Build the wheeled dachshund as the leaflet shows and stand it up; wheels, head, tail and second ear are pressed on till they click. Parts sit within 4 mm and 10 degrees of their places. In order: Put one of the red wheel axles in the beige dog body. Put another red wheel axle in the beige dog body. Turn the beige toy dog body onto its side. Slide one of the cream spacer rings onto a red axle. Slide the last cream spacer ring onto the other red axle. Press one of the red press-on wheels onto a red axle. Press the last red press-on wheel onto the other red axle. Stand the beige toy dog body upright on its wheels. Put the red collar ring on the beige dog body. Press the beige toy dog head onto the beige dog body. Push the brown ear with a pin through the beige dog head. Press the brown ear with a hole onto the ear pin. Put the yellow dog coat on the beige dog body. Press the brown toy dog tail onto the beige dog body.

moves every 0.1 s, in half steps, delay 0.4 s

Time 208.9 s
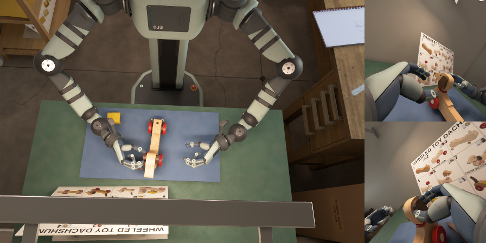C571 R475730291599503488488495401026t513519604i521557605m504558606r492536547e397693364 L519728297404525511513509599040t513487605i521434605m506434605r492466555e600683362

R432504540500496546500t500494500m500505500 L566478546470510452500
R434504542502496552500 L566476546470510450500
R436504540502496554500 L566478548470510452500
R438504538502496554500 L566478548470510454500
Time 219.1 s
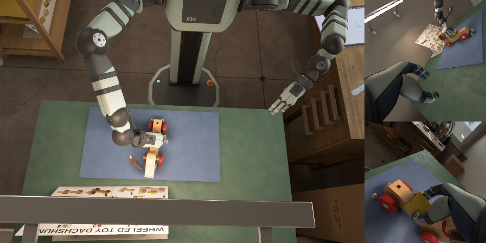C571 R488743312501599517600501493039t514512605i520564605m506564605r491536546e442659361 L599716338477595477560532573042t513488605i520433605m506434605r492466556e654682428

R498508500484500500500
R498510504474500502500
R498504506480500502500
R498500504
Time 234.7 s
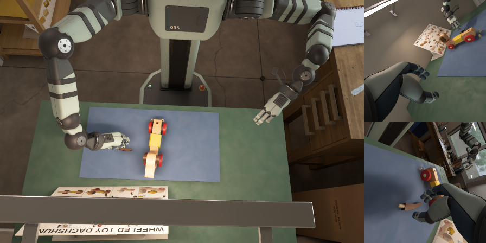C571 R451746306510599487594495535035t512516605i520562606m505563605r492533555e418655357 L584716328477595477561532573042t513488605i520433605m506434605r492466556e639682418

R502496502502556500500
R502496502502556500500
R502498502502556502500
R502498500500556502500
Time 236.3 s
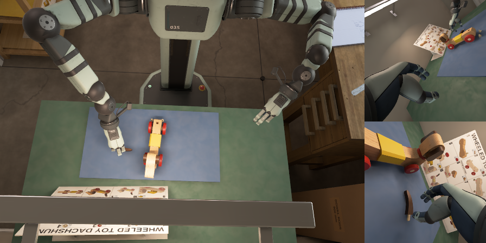C571 R452746306487599495531499405035t512516605i520562606m505563605r492533555e412647365 L584716328477595477561532573042t513488605i520433605m506434605r492466556e639682418

R498502500500558502500e566516464
R498502500500556504500
R498508502502550504500
R498516502500536502500
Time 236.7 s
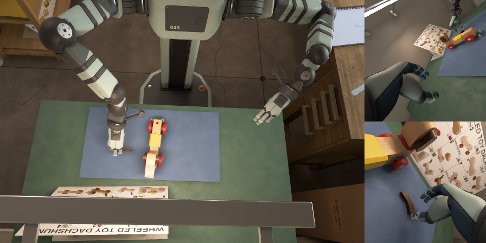C571 R452747306485599502491501400035t512516605i520562606m505563605r492533555e425646356 L584716328477595477561532573042t513488605i520433605m506434605r492466556e639682418

R498518502500520500500
R496510502500508500500
hold
hold
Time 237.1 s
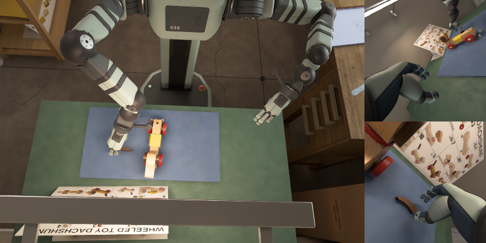C571 R452748306485598509453501411035t512516605i520562606m505563605r492533555e438649349 L584716328477595477561532573042t513488605i520433605m506434605r492466556e639683418

hold
R498512504498492500500t500501500i500499500m500499500
R496526506498484500500
R494532506
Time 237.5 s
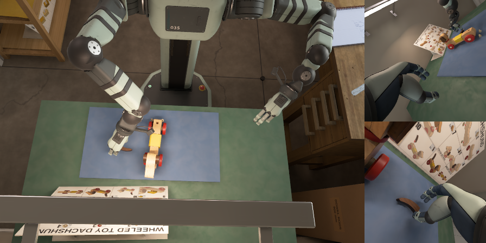C571 R452750306486598510445501416035t512516605i520562606m505563605r492533555e441651348 L584716328477595477561532573042t513488605i520433605m506434605r492466556e639682418

R496526502500494500500
R498516502
hold
hold
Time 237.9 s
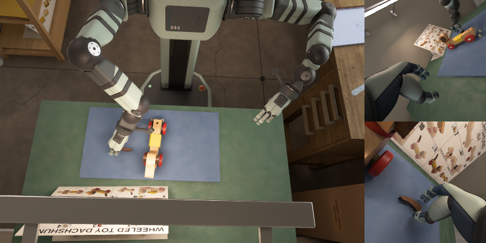C571 R452753306485598509450500413033t513516605i520562606m505562605r492533555e440653348 L584716328477595477561532573042t513488605i520433605m506434605r492466556e639683418

hold
R498498500500502498500
R498498498
R498498498
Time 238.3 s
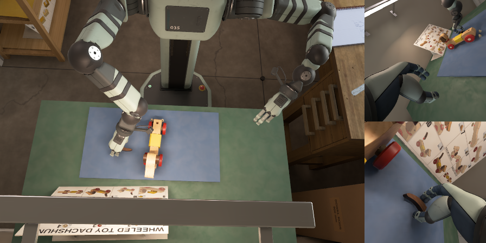C571 R452757306485598509452500412033t513516605i520562606m505562605r492533555e440655347 L584716328477595477561532573042t513488605i520433605m506434605r492466556e639682418

R498498500
hold
hold
Rt500505500i500496500m500496500
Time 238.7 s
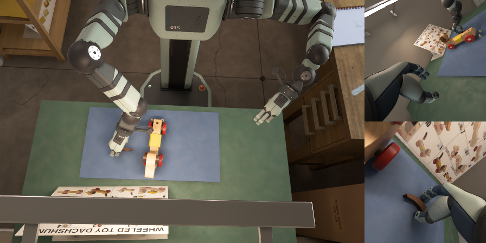C571 R452756306485599509452501412033t513516605i520561606m505562605r492533555e440655347 L584716328477595477561532573042t513488605i520433605m506434605r492466556e639683418

Rt500506500i500494500m500495500
Rt500506500i500494500m500495500
Rt500506500i500494500m500495500
Rt500505500i500494500m500495500
Rt500505500i500494500m500495500
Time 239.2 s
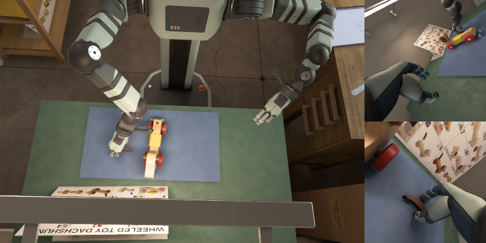C571 R452756306485599509452501412031t513517605i520561606m505561605r492533555e440655347 L584716328477595477561532573042t513488605i520433605m506434605r492466556e639683418

Rt500506500i500494500m500494500
Rt500504500i500494500m500494500
Rt500505499i500497499m500498499
Rt501511496i499495497m500497497r500501498
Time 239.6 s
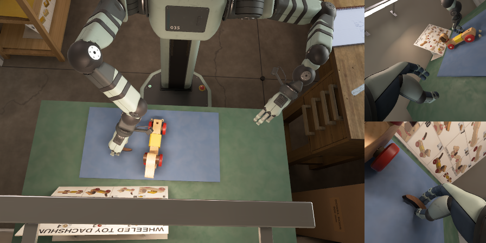C571 R452756306485599509452501412017t513524605i520553606m505555606r492533555e440655347 L584716328477595477561532573042t513488605i520433605m506434605r492466556e639683418

Rt502518493i498493496m500494496r500500497
Rt502518493
R500490502i498491497m500492497r500500498
R502474504500500498500r500500498
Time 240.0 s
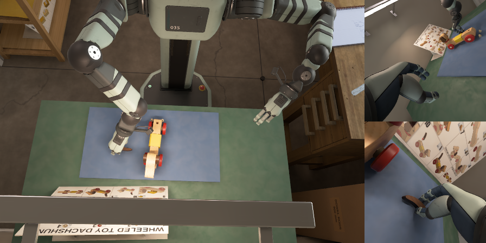C571 R452756306485599509452501412012t513526606i520549606m505551606r492533555e440655347 L584716328477595477561532573042t513488605i520433605m506434605r492466556e639683418

R510462512496496488500t501516495m499492497r500500498
R524460524490490472500r500500498e434472530
R534466534486484458500
R536470536484482452500t502516494r500500498
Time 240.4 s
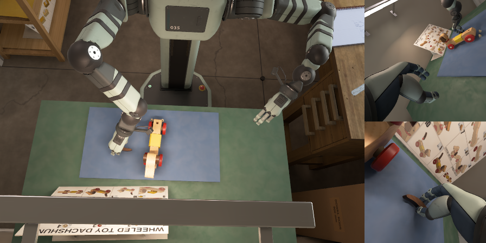C571 R452756306485599509452501412010t513528604i520550605m506552605r492534553e440655347 L584716328477595477561532573042t513488605i520433605m506434605r492466556e639683418

R536472534482482450500
R536474532482484450500
R534478532482484450500r500501498
R534478530482484448500
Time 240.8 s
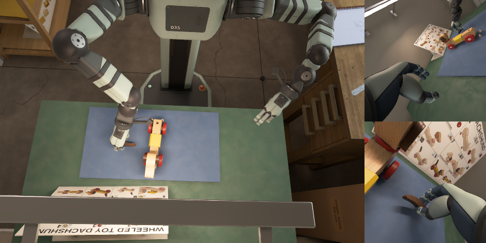C571 R457748309502600503458503409010t512528605i520550605m505552605r492534550e428649353 L584716328477595477561532573042t513488605i520433605m506434605r492466556e639682418

R532478528482486448500
R530478528480486448500
R532478528480486448500r500501499
R532480528482486446500
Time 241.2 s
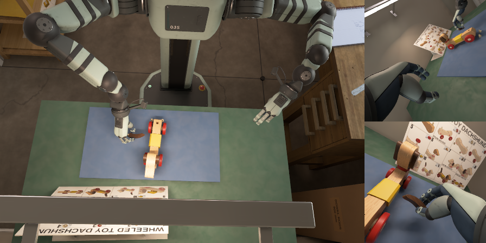C571 R466743316536593493470504405010t513528604i520550605m505552605r492534549e407653367 L584716328477595477561532573042t513488605i520433605m506434605r492466556e639682418

R534480528482488448500
R536480528482488448500
R538480530482490448500
R542484532482490446500
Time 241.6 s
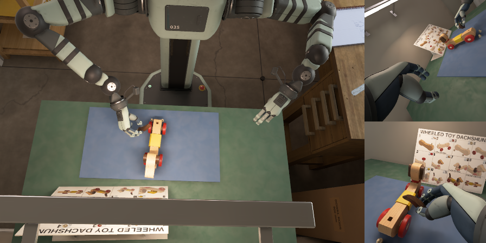C571 R474737321568572487481500402010t513528604i520550605m505552605r492535547e394666382 L584716328477595477561532573042t513488605i520433605m506434605r492466556e639682418

R534500526486492454500
R518524514490494468500
R506530506494496482500
R502518504
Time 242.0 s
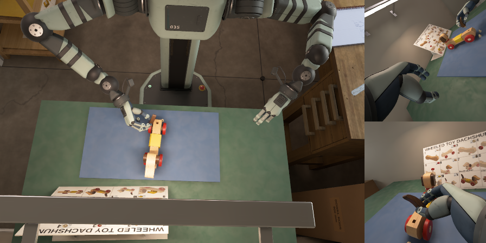C571 R482732326590541486488493401010t513528604i520550605m505552605r492536546e393676384 L584716328477595477561532573042t513488605i520433605m506434605r492466556e639682418

R500504504500500498500
R500500504
hold
hold
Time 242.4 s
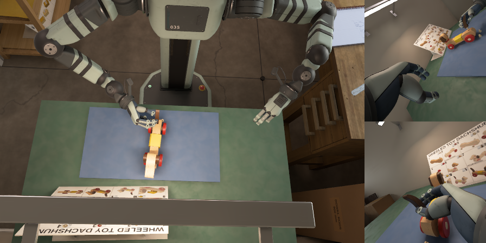C571 R487734330598517488490488401010t513528604i520550605m505552605r492536546e398687378 L584716328477595477561532573042t513488605i520433605m506434605r492466556e639682417

hold
R500500500
hold
hold
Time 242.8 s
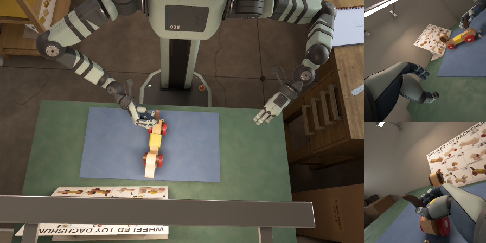C571 R487735330598516488490489401010t513528604i520550605m505552605r492536546e399688378 L584716328477595477561532573042t513488605i520433605m506434605r492466556e639682418

R500498502
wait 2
R498500500500498504500
R498502500502494508500
R498506500
R498510500500498502500
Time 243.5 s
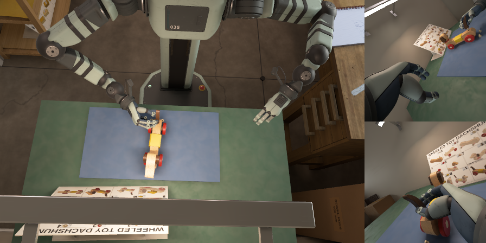C571 R487735330598516488490489401010t513528604i520550605m505552605r492536546e399688377 L584716328477595477561532573042t513488605i520433605m506434605r492466556e639682418

R500512502
R500510502
R500510502
R500510502
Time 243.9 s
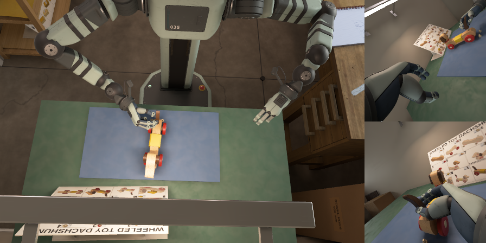C571 R487736329598520491493489401010t513528604i520550605m505552605r492536546e398686377 L584716328477595477561532573042t513488605i520433605m506434605r492466556e639682418

R498510502
R498510502
R500510502
hold
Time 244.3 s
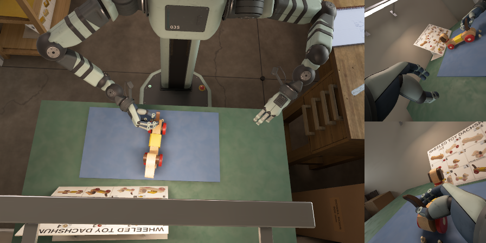C571 R487738329598520491493489401010t513528604i520550605m505552605r492536546e399688376 L584716328477595477561532573042t513488605i520433605m506434605r492466556e639682418

R498498502
hold
R500500502
hold
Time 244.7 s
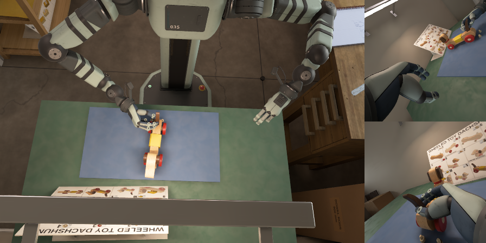C571 R487740329598519491493488401010t514528604i520550605m505552605r492536546e400690376 L584716328477595477561532573042t513488605i520433605m506434605r492466556e639682418

hold
hold
hold
R500496502
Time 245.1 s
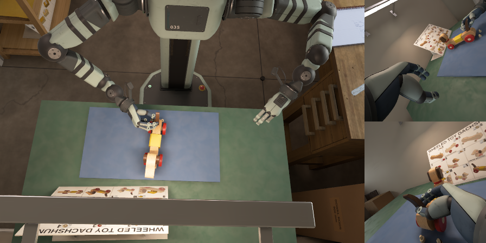C571 R487739329598519491493489401010t513528604i520550605m505552605r492536546e400689376 L584716328477595477561532573042t513488605i520433605m506434605r492466556e639682417

R500494502
hold
hold
hold
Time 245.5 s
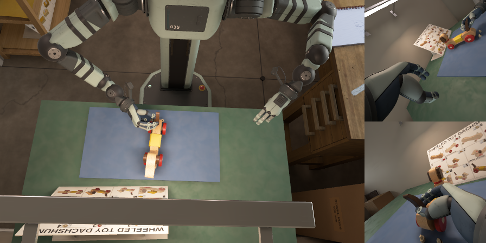C571 R487739329598519491493489401010t513528604i520550605m505552605r492536546e400689376 L584716328477595477561532573042t513488605i520433605m506434605r492466556e639682418

hold
hold
R498496502
hold
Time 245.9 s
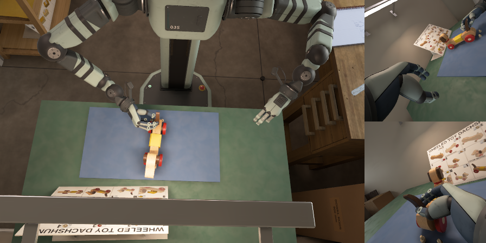C571 R487739329598520491493489401010t513528604i520550605m505552605r492536546e400689376 L584716328477595477561532573042t513488605i520433605m506434605r492466556e639682418

hold
hold
Rt500508498i499495499m500496499
R500500502t501500500i500499500m500499500
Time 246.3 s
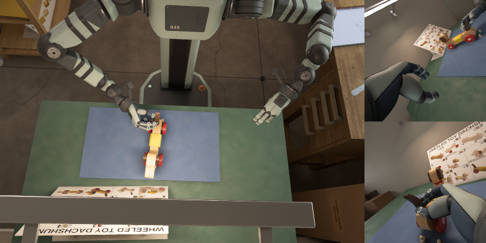C571 R487739329598520491493489401010t513528604i520550605m505551605r492536546e400689376 L584716328477595477561532573042t513488605i520433605m506434605r492466556e639682418

Rt500499500i500501500m500501500
hold
R498500504t500500499i500501500m500501500
R496500504t500499500i500502500m500502500
R480496504t500495500i500505500m500505500
R462490504t500492500i500509499m500508499r500499504
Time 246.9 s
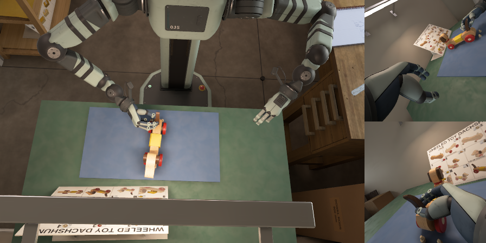C571 R487739329598520491493489401013t513526605i520550606m505552606r492536546e400689376 L584716328477595477561532573042t513488605i520433605m506434605r492466556e639682418

R450486508t500490500i500511500m500510500
R448482508t500489500i500512500m500511500r500499504
R446468506t500489500i500511500m500511500r500499505
R448454504m500507500r500499505
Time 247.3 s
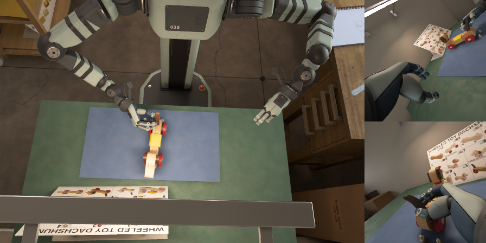C571 R486739329598520491493489401017t512524604i520553606m505555606r492536546e399688377 L584716328477595477561532573042t513488605i520433605m506434605r492466556e639682418

R450444502
R454446502
R462454502
R472466502
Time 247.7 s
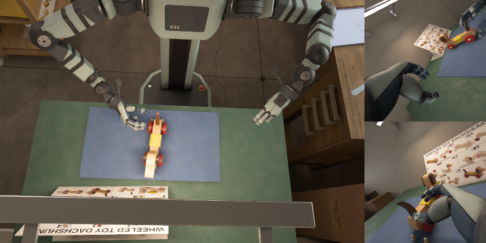C571 R475735330598520491493489401042t512512605i520566606m505567605r492534551e393682385 L584716328477595477561532573042t513488605i520433605m506434605r492466556e639682418

R484480502
hold
hold
hold
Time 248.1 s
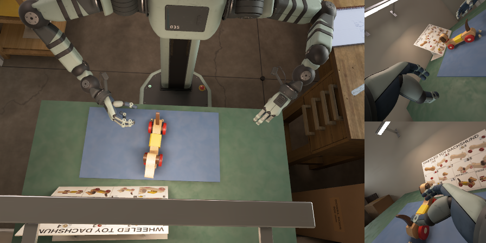C571 R466724331598520491493489401050t512508604i520570605m505571605r492534555e387675399 L584716328477595477561532573042t513488605i520433605m506434605r492466556e639682418

hold
hold
hold
hold
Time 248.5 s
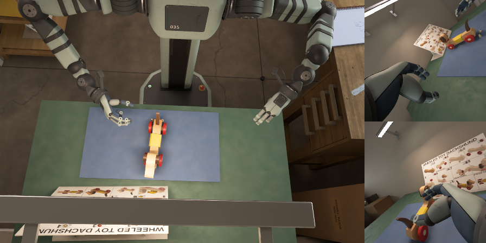C571 R464722331598520491494489401050t512508604i520570605m505571605r492534555e386675403 L584716328477595477561532573042t513488605i520433605m506434605r492466556e639682417

hold
hold
hold
hold
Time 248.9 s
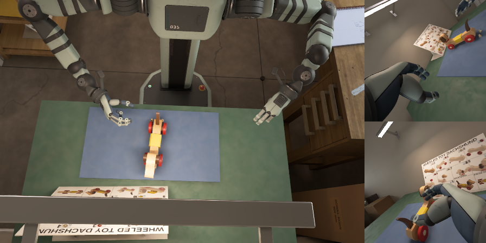C571 R464722331598520491494489401050t512508604i520570605m505571605r492534555e386675403 L584716328477595477561532573042t513488605i520433605m506434605r492466556e639682417

hold
hold
hold
hold
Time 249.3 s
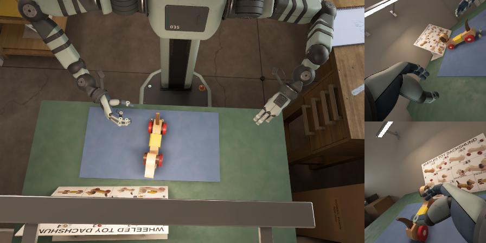C571 R464722331598520491494489401050t512508604i520570605m505571605r492534555e386675403 L584716328477595477561532573042t513488605i520433605m506434605r492466556e639682417

done
